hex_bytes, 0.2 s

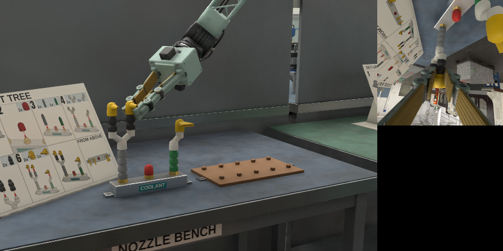R -137 240 1337, -50 50 -70, 81 1 -58, 24. Base. Camera 1263, 0 21 98, 100 -1 0

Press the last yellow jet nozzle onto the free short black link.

8077FD7FF7FC800809FFF800800800
